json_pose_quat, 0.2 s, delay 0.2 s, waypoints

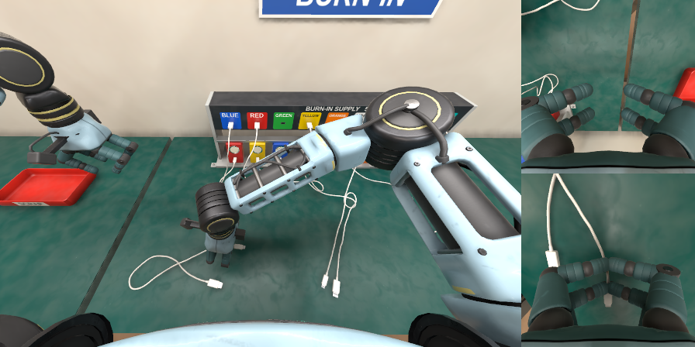R 283 100 27, 2 10 -99, 99 -15 0, 0, tips 19 -4 108, 19 6 108, -19 5 109, -19 -6 109. L 401 346 211, 0 0 -100, -1 100 0, 34, tips 19 25 110, 19 -25 109, -19 -25 109, -19 25 110. Base. Head 0 50. Camera 131 2 518, 64 0 -77, 0 -100 0
{"right": {"position": [0.283, 0.100, 0.027], "rotation": [0.032, -0.756, -0.652, -0.039], "gripper": 0.000, "thumb": [0.019, -0.004, 0.108], "index": [0.019, 0.006, 0.108], "middle": [-0.019, 0.005, 0.109], "ring": [-0.019, -0.006, 0.109]}, "left": {"position": [0.401, 0.346, 0.211], "rotation": [0.001, 0.003, -1.000, -0.001], "gripper": 0.034, "thumb": [0.019, 0.025, 0.110], "index": [0.019, -0.025, 0.109], "middle": [-0.019, -0.025, 0.109], "ring": [-0.019, 0.025, 0.110]}, "base": [0.000, 0.000, 0.000], "head": [0.001, 0.874]}

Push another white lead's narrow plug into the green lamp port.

{"right": {"position": [0.282, 0.100, 0.027], "rotation": [0.034, -0.756, -0.652, -0.036], "thumb": [0.019, 0.007, 0.098], "index": [0.019, -0.012, 0.092], "middle": [-0.019, -0.012, 0.091], "ring": [-0.019, 0.012, 0.091]}, "left": {"position": [0.400, 0.347, 0.211], "rotation": [0.001, 0.001, -1.000, -0.002], "index": [0.019, -0.025, 0.110], "ring": [-0.019, 0.025, 0.109]}, "head": [0.000, 0.873]}
